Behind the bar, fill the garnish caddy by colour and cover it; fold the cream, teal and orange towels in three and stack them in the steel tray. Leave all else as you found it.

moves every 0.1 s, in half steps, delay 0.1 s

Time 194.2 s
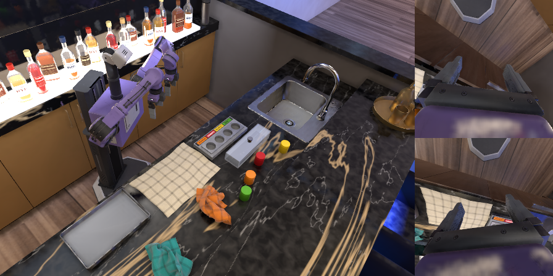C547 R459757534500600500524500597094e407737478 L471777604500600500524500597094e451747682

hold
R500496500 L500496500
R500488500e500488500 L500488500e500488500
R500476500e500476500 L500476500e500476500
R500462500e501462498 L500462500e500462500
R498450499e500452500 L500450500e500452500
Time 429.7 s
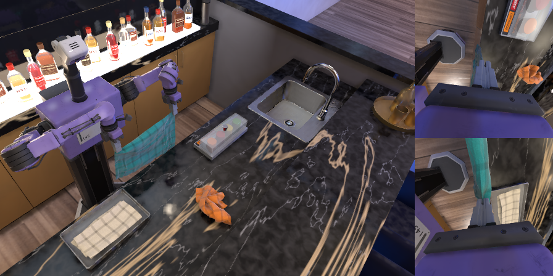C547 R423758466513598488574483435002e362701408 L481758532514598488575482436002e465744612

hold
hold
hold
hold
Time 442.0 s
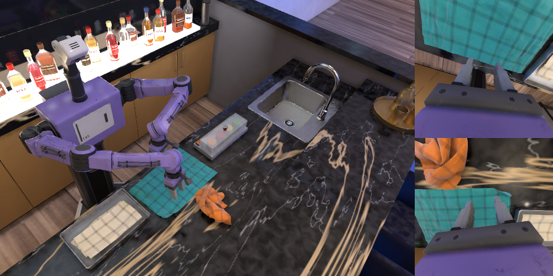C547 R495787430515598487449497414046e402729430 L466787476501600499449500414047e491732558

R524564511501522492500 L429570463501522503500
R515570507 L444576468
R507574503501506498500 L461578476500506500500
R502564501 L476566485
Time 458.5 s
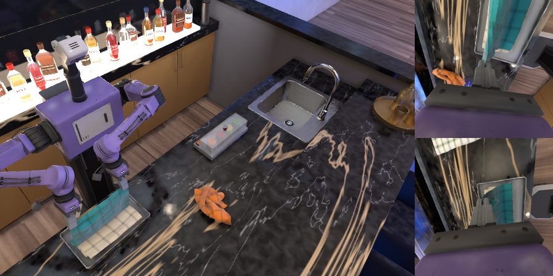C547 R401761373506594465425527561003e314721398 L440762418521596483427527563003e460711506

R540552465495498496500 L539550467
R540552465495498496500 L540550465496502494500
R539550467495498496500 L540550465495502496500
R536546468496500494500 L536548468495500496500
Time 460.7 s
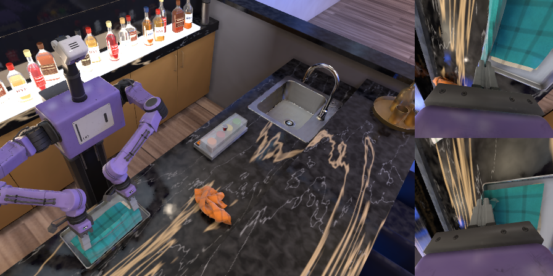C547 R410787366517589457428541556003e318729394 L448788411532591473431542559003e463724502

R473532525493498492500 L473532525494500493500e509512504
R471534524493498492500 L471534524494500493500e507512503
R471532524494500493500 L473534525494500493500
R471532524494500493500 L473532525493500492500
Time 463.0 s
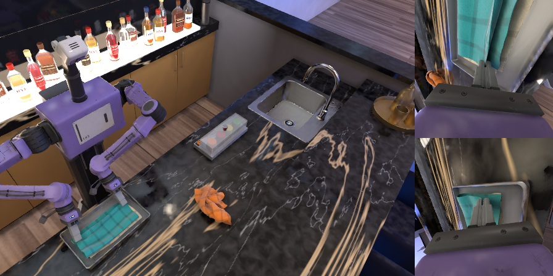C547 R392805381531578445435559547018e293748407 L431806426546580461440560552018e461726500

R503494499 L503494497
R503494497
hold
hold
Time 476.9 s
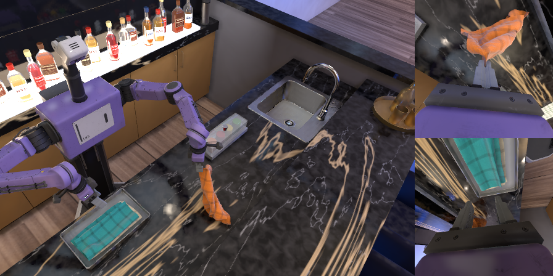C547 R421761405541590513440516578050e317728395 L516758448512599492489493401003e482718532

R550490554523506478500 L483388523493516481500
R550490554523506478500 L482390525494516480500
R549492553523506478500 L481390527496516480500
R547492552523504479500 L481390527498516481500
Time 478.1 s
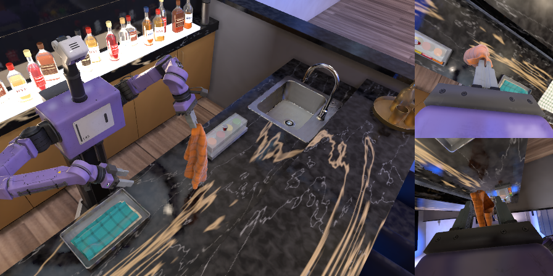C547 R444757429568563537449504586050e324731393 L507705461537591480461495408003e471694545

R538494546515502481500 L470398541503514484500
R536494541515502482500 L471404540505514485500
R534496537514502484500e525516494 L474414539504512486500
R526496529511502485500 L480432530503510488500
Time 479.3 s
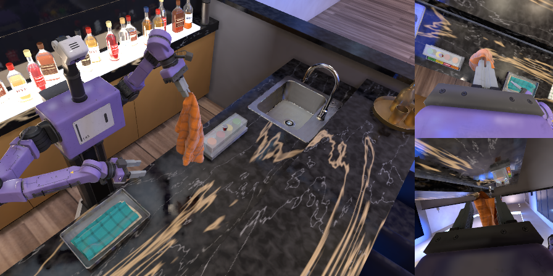C547 R455756442579544544451500587050e332734391 L499678473548585477450505414003e459683550

hold
hold
hold
hold
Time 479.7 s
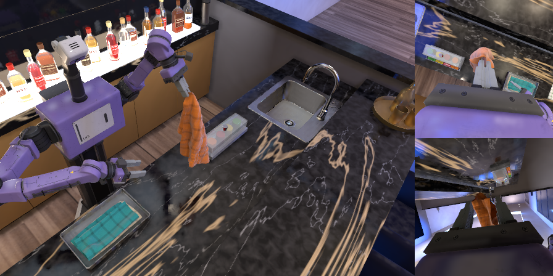C547 R454756442579544544451500587050e332734391 L499678473548585477450505414003e459683550

hold
hold
hold
hold
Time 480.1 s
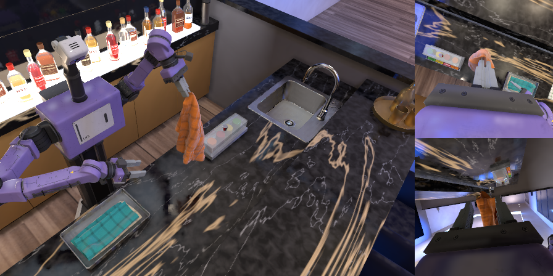C547 R454756442579544544451500587050e332734391 L499678473548585477450505414003e459683550

hold
hold
hold
hold
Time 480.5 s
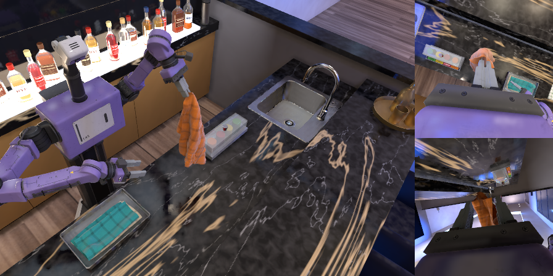C547 R454756442579544544451500587050e332734391 L499678473548585477450505414003e459683550

hold
hold
hold
hold
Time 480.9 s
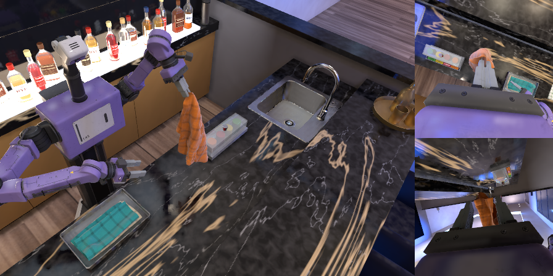C547 R454756442579544544451500587050e332734391 L499678473548585477450505414003e459683550

hold
hold
hold
hold
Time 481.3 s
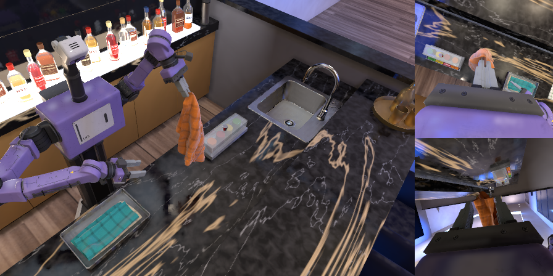C547 R454756442579544544451500587050e332734391 L499678473548585477450505414003e459683550

hold
hold
hold
hold
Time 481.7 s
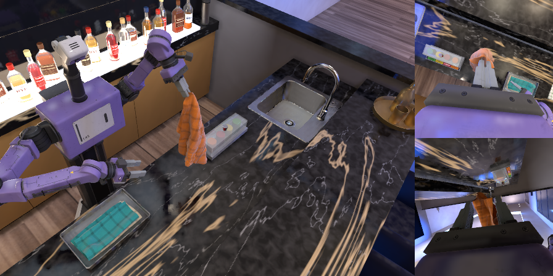C547 R454756442579544544451500587050e332734391 L499678473548585477450505414003e459683550

hold
hold
hold
hold
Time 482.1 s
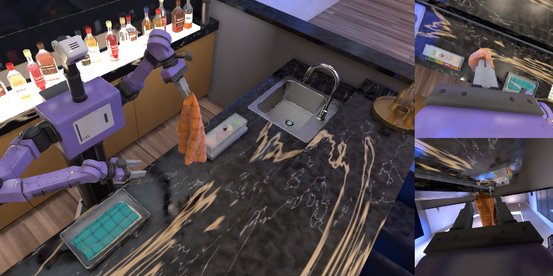C547 R454756442579544544451500587050e332734391 L499678473548585477450505414003e459683550

hold
hold
hold
hold
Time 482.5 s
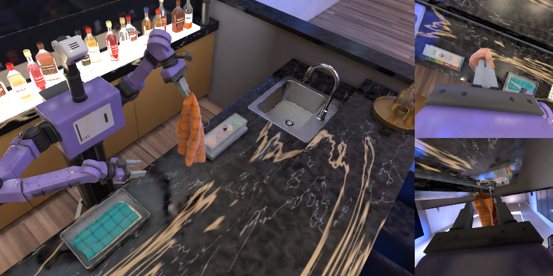C547 R454756442579544544451500587050e332734391 L499678473548585477450505414003e459683550

hold
hold
hold
hold
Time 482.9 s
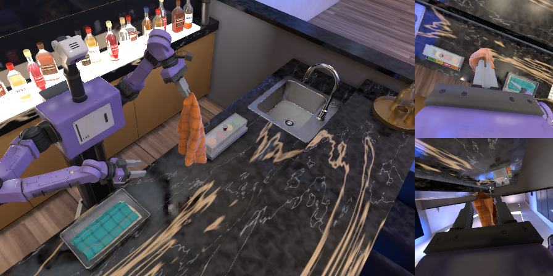C547 R454756442579544544451500587050e332734391 L499678473548585477450505414003e459683550

hold
hold
hold
hold
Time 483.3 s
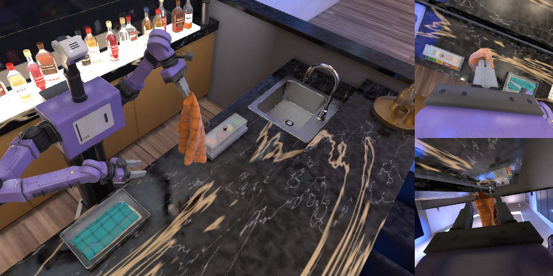C547 R454756442579544544451500587050e332734391 L499678473548585477450505414003e459683550

hold
hold
hold
hold
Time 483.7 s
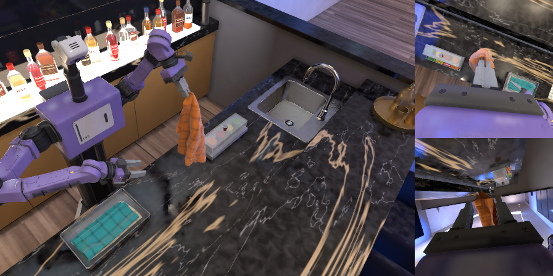C547 R454756442579544544451500587050e332734391 L499678473548585477450505414003e459683550

hold
hold
hold
hold
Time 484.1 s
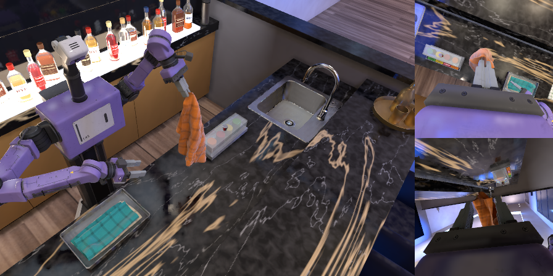C547 R454756442579544544451500587050e332734391 L499678473548585477450505414003e459683550

hold
hold
hold
hold
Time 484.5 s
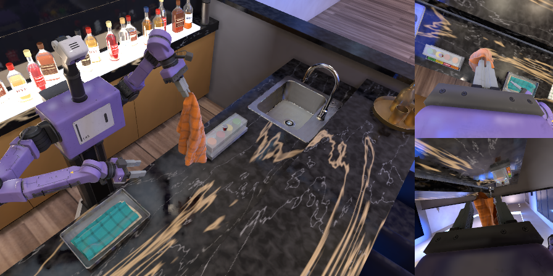C547 R454756442579544544451500587050e332734391 L499678473548585477450505414003e459683550

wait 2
R499500502493500497500
R499498506484500491500
R499498513474498484500
R500496520467498481500
R498498523463496479500
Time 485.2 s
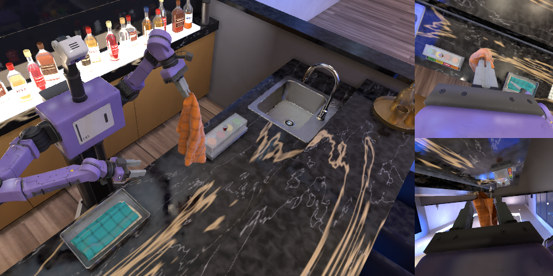C547 R454756443581543540451511587050e331733391 L499678473548585478450505414003e459683550

R500496524463496481500e509526495
R501498522463496481500e517560492
R500498520460498482500e519570491
R501496516460498482500e520546496 Le505502498
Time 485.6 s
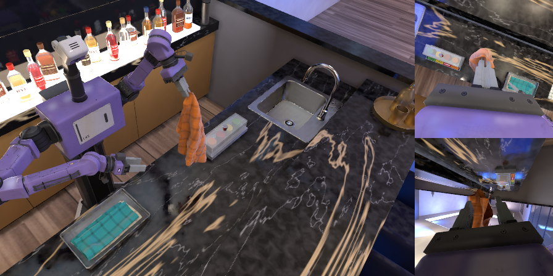C547 R454756447585542533452535580050e334739390 L499678473548585477450505414003e459683550

R502496519457498483500e520526496
R503496521459498484500e525518498
R503496521458498485497e529516498
R503496521458498485500e533516500
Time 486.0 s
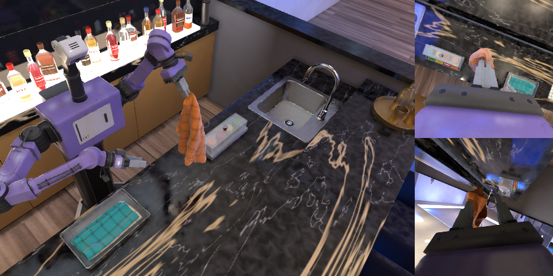C547 R455755449588540525455555570050e336742390 L499678473548585478450505414003e460683550

R503496521457498487500e535518500 Le499502497
R505498522457498487500e539516502
R505498522457498489500e542512504
R506498520456498491500e542504504
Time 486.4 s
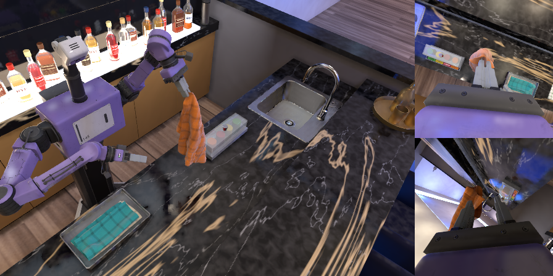C547 R455755453591538517459574554047e342745390 L499678473548585477450505414003e459684549

R507498523456498491500e542490504
R508498521456498491500e544482505
R508498521455498493500
R509498519456498495500
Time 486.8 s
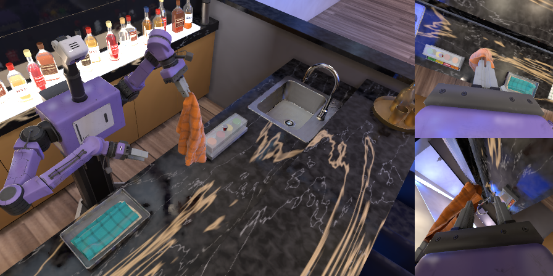C547 R457754457593536508463587533047e349744391 L499678473548585477450505414003e460683550

R511498520456500495500
R513500519456500495500
R513500519457500498500
R509500513470500499500
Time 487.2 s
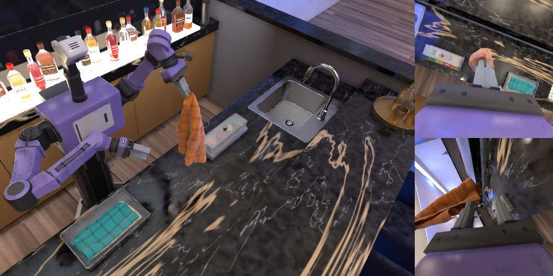C547 R458754460594534500466594509047e357739393 L499678473548585478450505414003e460683549

hold
R499498502494500499500
hold
R498500499
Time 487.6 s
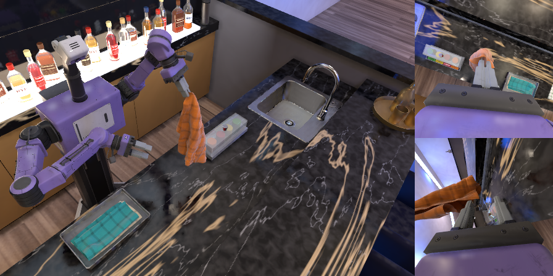C547 R460754462594533495467594496047e361735394 L499678473548585477450505414003e460683549

hold
hold
hold
R504500506487498501500
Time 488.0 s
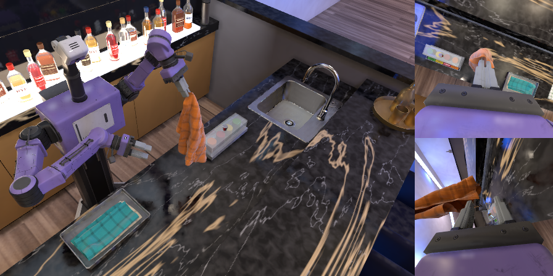C547 R459754462594533495467594495047e361735394 L499678473548585477450505414003e460683549

R508498512471498500500
R514498517460500502500
R515498520455500502500
R517500521454502503500
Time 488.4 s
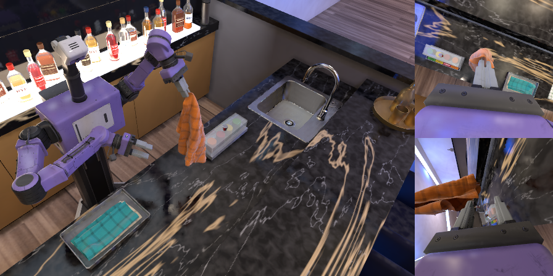C547 R460754463594532492467593484047e365731396 L499678472548585478450505414003e460683549

R515500520456500504500
R515498520455502506500
R515498520455500506500
R515500520455502508500
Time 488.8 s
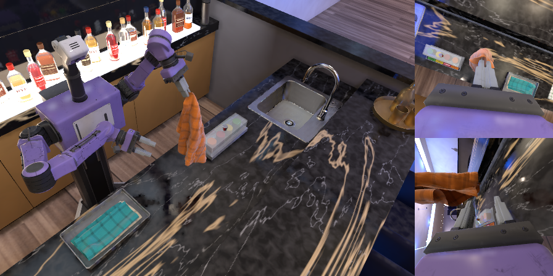C547 R463754466594531483465585461047e373722403 L499678473548585477450505414003e460683549

R515500520456502509497
R517500521456502509497
R516498523458502510500
R515500520457502511500
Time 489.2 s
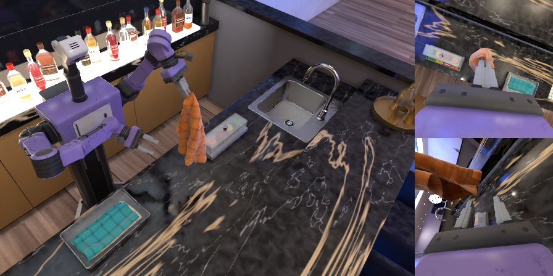C547 R466754470592530474461570441044e381712412 L499678473548585478450505414003e460683549

R515498520457504511500
R517500521457504513500
R519500522458504514500e525458575
R519500522458504516500e523464574
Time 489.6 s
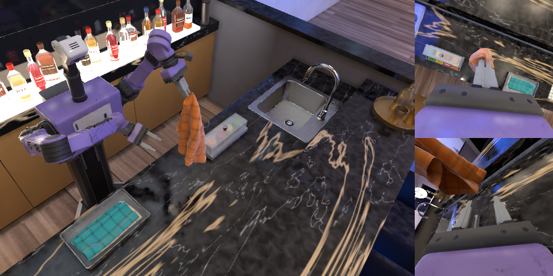C547 R469754473590528465456551426044e386705423 L499678473548585478450505414003e460683549

R517500521459504517500e522468573
R517500521459504517500
R517498521459504517500
R517498521462504516500
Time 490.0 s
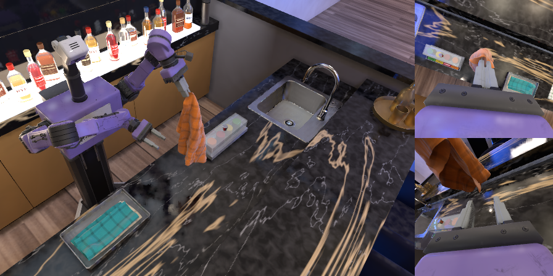C547 R472754477586526455449524417044e391699438 L499678473548585477450505414003e460683550

R516498518467504516500
R513500515475504513500
R508500510480502511500
hold
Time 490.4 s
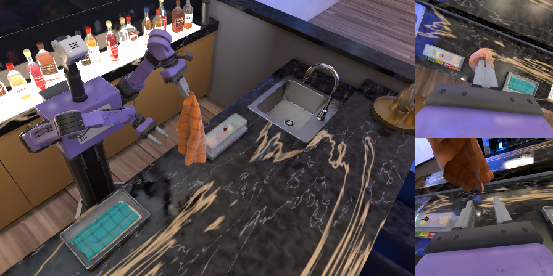C547 R475754480583524449447506416044e392697446 L499678473548585477450505414003e460683550

R501500503
hold
hold
R500500500
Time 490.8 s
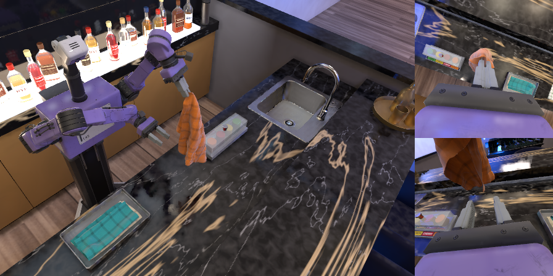C547 R475754481582524448446500416044e393697448 L499678473548585477450505414003e460683550

hold
hold
hold
hold
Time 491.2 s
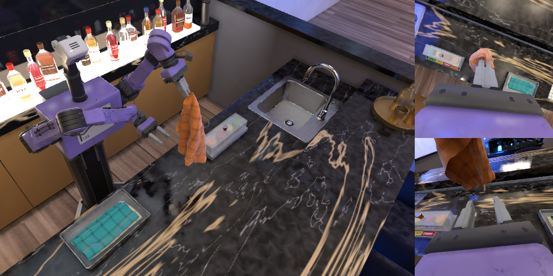C547 R475754481582524448446500416044e393697448 L499678473548585477450505414003e460683550

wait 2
R510502493
R523506484500500500497
R539510472
R549514465
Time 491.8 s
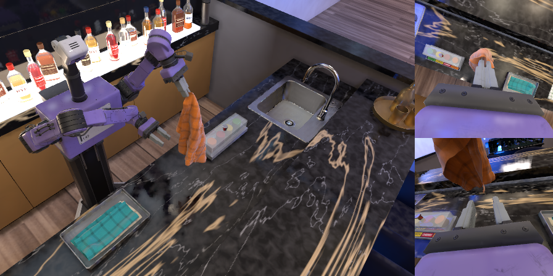C547 R477754480582524448446500416041e393698448 L499678473548585477450505414003e460683550

R558516460
R558518460500500500496
R554516463
R548514467
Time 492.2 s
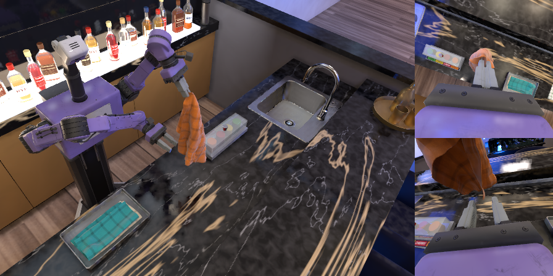C547 R487757473582524448446500416037e396702445 L499678473548585477450505414003e460683550

R538510474
R529506480
R517504488
R507502494
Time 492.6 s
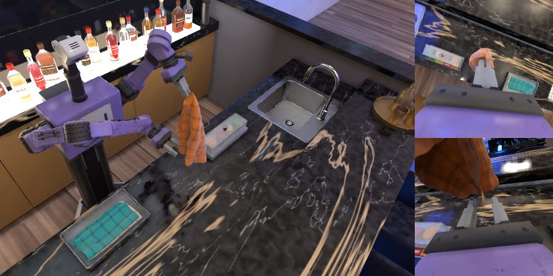C547 R493759469582524448446500416037e398706443 L499678473548585477450505414003e460683550

hold
hold
R500500500500500500481
R500500500
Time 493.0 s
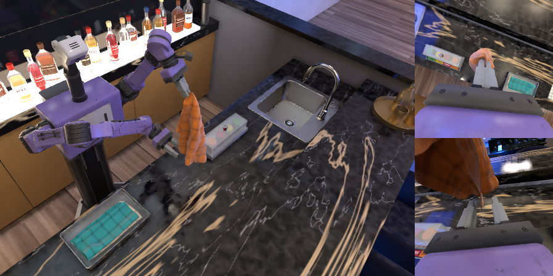C547 R494759468582524448446500416034e398707442 L499678473548585477450505414003e460683550

hold
hold
R497500501500500500482
hold
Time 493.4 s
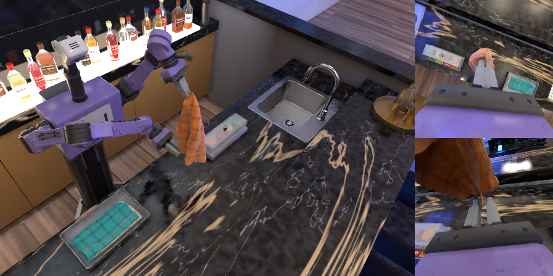C547 R494759468582524448446500416004e398707442 L499678473548585477450505414003e460683550

hold
R500498500
hold
hold
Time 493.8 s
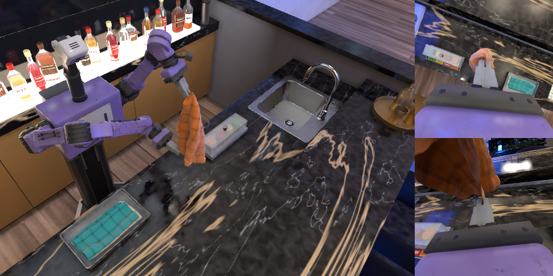C547 R494759468582524448446500416002e398707443 L499678473548585477450505414003e460683550

hold
hold
hold
hold
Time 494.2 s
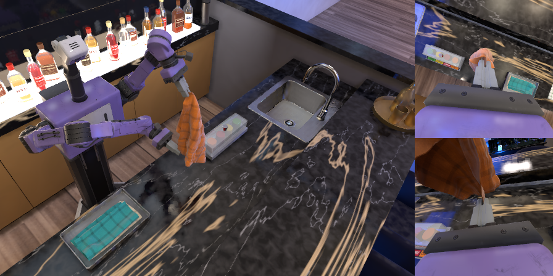C547 R494759468582524448446500416002e398707443 L499678473548585477450505414003e460683550

hold
hold
hold
hold
R496496489498498505500 L508500501
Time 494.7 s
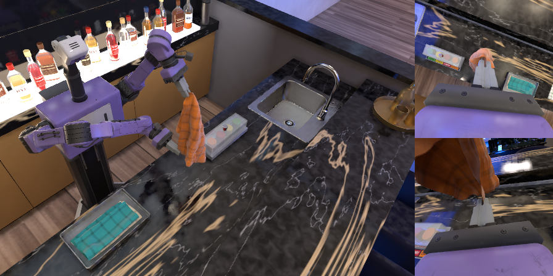C547 R494759468582524448446500416002e398707443 L499678473548585477450505414003e460683550

R491490476494496513500 L515500505501502503500
R485482460489494524500 L527502508503502503500
R483478451487492529500 L533504509504504506500
R482474443485492533500 L538506508504504506500
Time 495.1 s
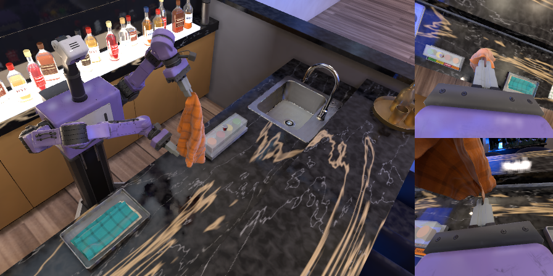C547 R492757463580530449449490415002e395704437 L502678474546586478449505414003e460684549

R480472443482490534500 L540506509504504506500
R480472443482488534500e454472461 L540508509504504506500
R482472443484488535500 L540508509505504504500
R484472444484486535500 L538510508503504503500
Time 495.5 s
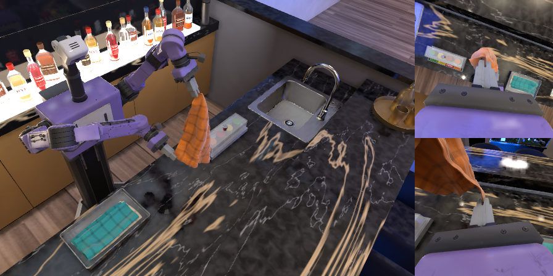C547 R489753455577539450457475414002e389701432 L508679475542588479447505415003e461685547

R484472444484486535500 L537514506503504503500
R485472445484486535500 L535520505502504505500
R485472447487486534500 L535526505504504506500
R486472448487484534500 L535530505504504506500
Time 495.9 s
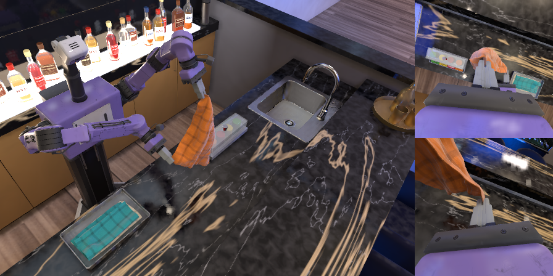C547 R486748444572551452472458414002e380697425 L515682476539590479445505417003e463687545

R486472450487482534500 L535534505504504506500
R488472449487482534500 L534536502504504506500
R487474450488480532500 L532540501504504506500
R489476451488480532500 L532544501504504506500
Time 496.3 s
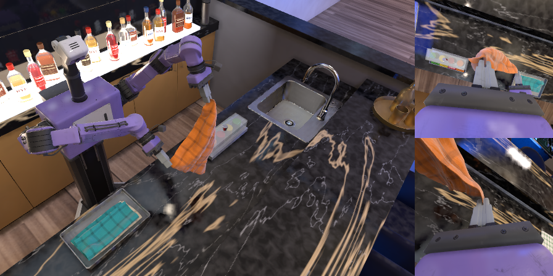C547 R484743437566559454488449415002e376696422 L520687477535591480443504418003e465689544

R490478454488480532500 L530546501501506507500
R493478453488480532500 L531552499501506507500
R492478455490478533500 L529554498501506507500
R492480455490476533500 L529560498504504506500
